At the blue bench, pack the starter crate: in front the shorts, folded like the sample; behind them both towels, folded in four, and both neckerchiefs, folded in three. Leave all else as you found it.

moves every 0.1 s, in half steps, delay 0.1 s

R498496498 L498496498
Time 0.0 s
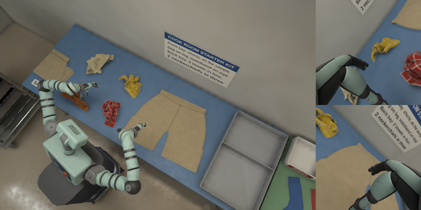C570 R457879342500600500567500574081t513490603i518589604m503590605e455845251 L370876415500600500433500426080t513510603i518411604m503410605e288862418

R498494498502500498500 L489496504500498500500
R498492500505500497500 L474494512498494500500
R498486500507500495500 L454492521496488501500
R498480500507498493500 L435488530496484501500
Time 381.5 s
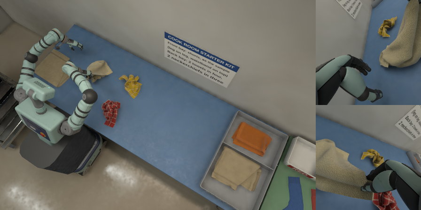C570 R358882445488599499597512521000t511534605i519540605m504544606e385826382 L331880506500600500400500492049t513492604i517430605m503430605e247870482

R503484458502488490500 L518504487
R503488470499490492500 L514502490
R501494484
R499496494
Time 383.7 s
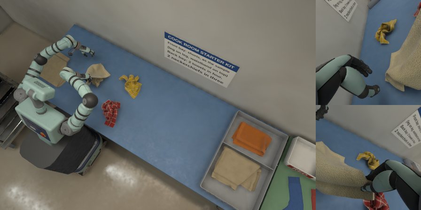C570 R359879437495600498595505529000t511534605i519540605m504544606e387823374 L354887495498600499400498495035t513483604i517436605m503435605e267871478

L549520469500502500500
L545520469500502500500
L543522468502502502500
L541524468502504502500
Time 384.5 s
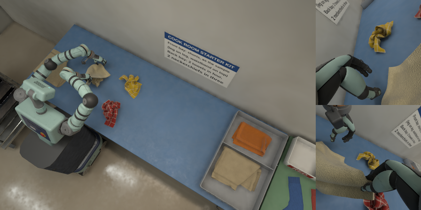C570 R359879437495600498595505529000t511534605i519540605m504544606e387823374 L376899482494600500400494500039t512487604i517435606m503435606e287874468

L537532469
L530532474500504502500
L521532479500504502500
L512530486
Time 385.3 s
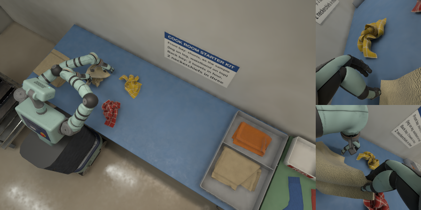C570 R359879437495600498595505529000t511534605i519540605m504544606e387823374 L387914474491600500400491505039t512487604i517435606m503435606e297880458

L495524495
L493524495
L493522495
L493518495
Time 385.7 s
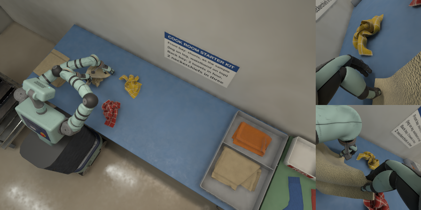C570 R359879437495600498595505529000t511534605i519540605m504544606e387823374 L386921473491600500400491505039t512487604i517435606m503435606e296884460

L493512495
hold
hold
Lt501500500
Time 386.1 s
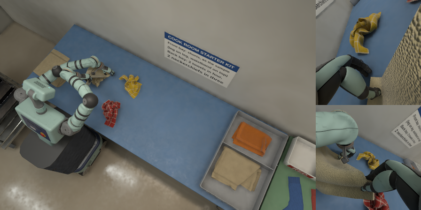C570 R359879437495600498595505529000t511534605i519540605m504544606e387823374 L386924473492600500400492505039t512487604i517435605m503435606e295886460

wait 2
Lt500497500i500503500m500503500
L494498497t500495500i500505500m500506500
Li500505500
L494498499t500495500i500506500m500506500
L492498499t500496500i500506500m500506500
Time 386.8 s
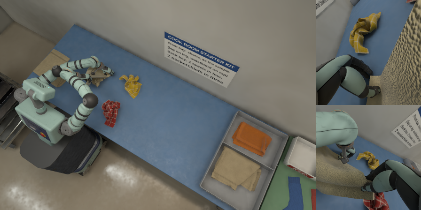C570 R359880437495600498595505529000t511534605i519540605m504544606e387823374 L385924473492600500400492505030t513483605i517440606m503440606e295886461

Lt500496500i500506500m500506500
L494498497t500496500i500506500m500506500
L494498497t500495500i500506500m500506500
Lt500495500i500506500m500506500
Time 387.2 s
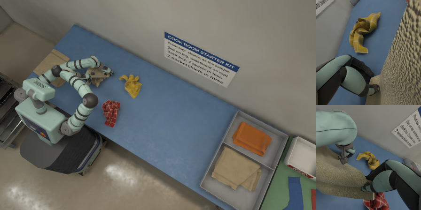C570 R359880437495600498595505529000t511534605i519540605m504544606e387823374 L385924472491600500400491505020t513479605i517446606m503447606e294887461

L494498499t500495500i500506500m500506500
L494498499t500494500i500507500m500506500
L494498497t500494500i500507500m500506500
L494498497t500493499i500507499m500506499
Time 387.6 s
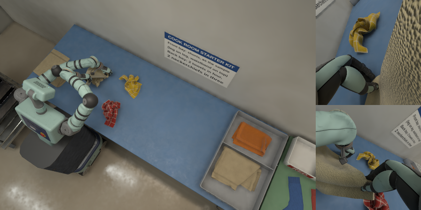C570 R359879437495600498595505529000t511534605i519540605m504544606e387823374 L384924472491600500400491505008t513475605i517453606m503454606e293887462

L494498499t500493499i500507498m500507499
L494498499t500493499i500506498
L494498497
Lt500494500
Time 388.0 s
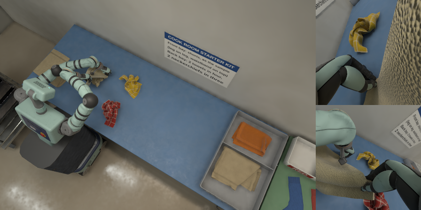C570 R359880437495600498595505529000t511534605i519540605m504544606e387823374 L383924472491600500400491505000t513469605i518460605m503461606e293887463

L494500497t500494500
Lt500493500
Lt500492499
Lt501489496i499503498m501504498
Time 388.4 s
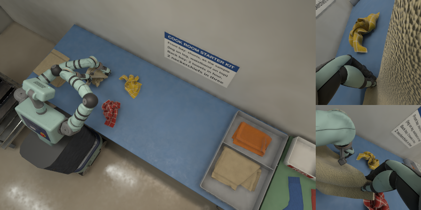C570 R359879437495600498595505529000t511534605i519540605m504544606e387823374 L383924472491600500400491505000t512466606i518459605m503460606e292887463

Lt503475489i498514493m501509495
L498498500t505464480i497521488m502513492
R501494496 L496488501t506462478i497523487m501513492
R505492495 L491474503500498498500e493486509
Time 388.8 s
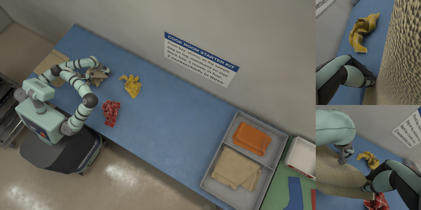C570 R359879437495600498595505529000t511534605i519540605m504544606e387823374 L383924472491600500400491505000t511460604i518462604m504462605e292887463

R507490491502500498500 L487456504e486478512
R510488489 L483444505501496496500e488476512
R514486488500500498500 L481438507501496496500
R516486488501498496500 L478442509499496496500
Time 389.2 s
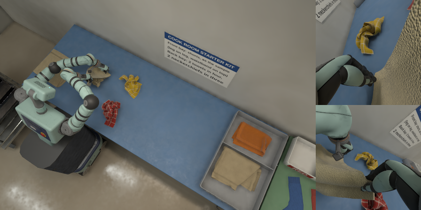C570 R363877435496600499596504529000t511534605i519540605m504544606e389823371 L380913474494600501400494502000t511459604i518462604m503462605e288881467

R516488488 L478446511499494496500t507468480
R516488488501498496500 L478444513501492494500t502504501i500496501m500496500
R518488489501496494500 L476444512501490494500
R520486487 L474446514501490494500i500497501
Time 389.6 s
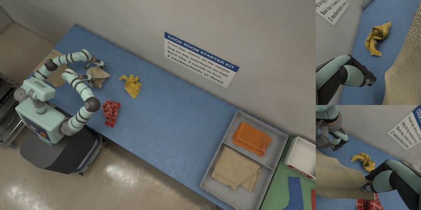C570 R366876433498600500595502531000t511534605i519540605m504544606e390824368 L377902477498600501400498497000t511461604i518460605m503461605e285878470

R520486487501498496500 L473446516501490494500t503490496i499507497m501503498
R522486489501496496500 L473446516499490496500t502489495m500503498
R522486489501496496500 L473446516499492496500t501495497i499505498m500501499
R522486489503498494500 L473446516501492494500t501501500i500501500m499499501
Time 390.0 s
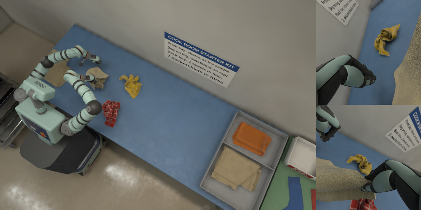C570 R372873431501600500594499533000t511534605i519540605m504544606e393825363 L371891481502600500401502489000t511460603i518459605m503459605e279873473

R520484491503496494500 L474446514501490494500t501501500
R518482491501496496500 L472446514501490494500t501500499
R518480491501496496500 L474446512501490496500t500501500i500501500
R517478495501496494500 L476444510501490496500m500499500
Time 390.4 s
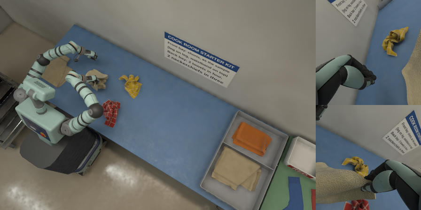C570 R377870429504600502593496536000t511534605i519540605m504544606e396826359 L366880484506600501402506482000t511462603i519458605m503458606e274867475

R517474495503494494500 L476444510501488496500
R515470496503492496500 L474444508501488496500
R515466496501492496500 L475444506500488498500t500500499i500499500
R512464498501494496500 L477446506500488498500
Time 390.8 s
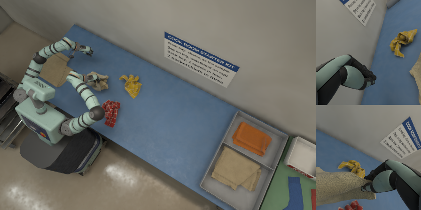C570 R381864429507600503591492541000t511534605i519540605m504544606e398828355 L360866487509600502404509473000t511462603i519459605m503458605e269859474

R510470498503494496500e508510499 L481454505500490498500
R506478499503496496500 L486468502502494498500t500499499i501500500m500501500
R502486498 L492482499502496498500m500501500
Li501499501
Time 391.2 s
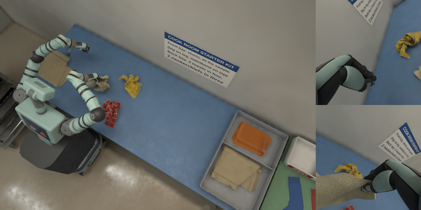C570 R383859428509599505589490543000t511534605i519540605m504544606e399828354 L358859488510599504406511467000t510463603i519460605m502458606e268855474

R498496498500498500500
hold
hold
R496498499
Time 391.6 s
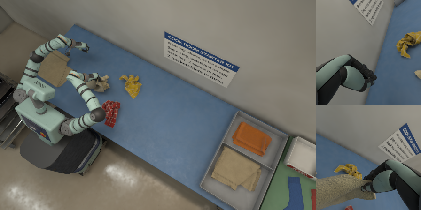C570 R384859428509599505589490544000t511534605i519540605m504544606e399829353 L358859488510599504406511467000t511463602i520459605m502458606e268855474

hold
L494496499i499500500
hold
L496498499
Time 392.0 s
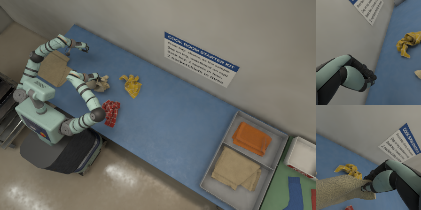C570 R383860429509599505589490544000t511534605i519540605m504544606e399829354 L357859488510599504406511467000t511463602i519458605m502458606e268855474

Lt500498500i500501500
hold
hold
hold
Lt500499500
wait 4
Lt500500499
hold
Lt500499500i499501500
hold
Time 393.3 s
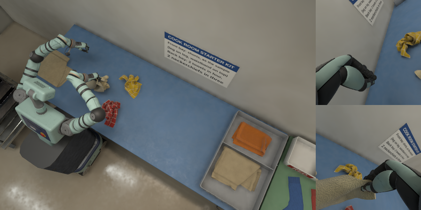C570 R383860429509599505589490544000t511534605i519540605m504544606e399829354 L357860488510599504406511467000t511463603i519458605m502458606e267855474

L496496497i499501499
R496488497 L496488497e499492496
R495476495e492478497 L495476495t500498499m501501499e501480492
R495464493502500498500e487460492 L495464493e502472486
R495456493e487450490 L495456493i500502500e505464483
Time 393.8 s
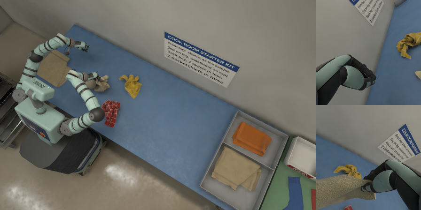C570 R383856428509599505589489544000t511534605i519540605m504544606e398826353 L357856488510599504406511467000t511462603i519458605m503458606e267853473

R495450493e487446494 L495448495502500498500e505458479
R496446497e485444494 L497444495e508452475
R498448500e485446496 L498448500e510454475
R500456500e488452496 L498458500e507460479
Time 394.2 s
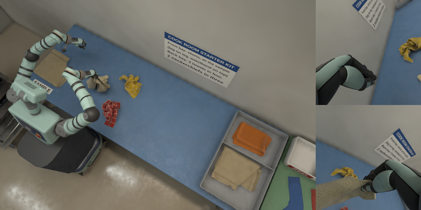C570 R383844427510599505589489544000t511534605i519540605m504544606e393811349 L356843487510599505406511467000t511462603i519458605m503458606e268840467

R498458500e490456498 L498460500t500499499e507460479
R498456500e490456498 L498458500e507460479
R498460498e492456499 L498460500e507462479
R496460497e492456499 L496460497m500501500e507460479
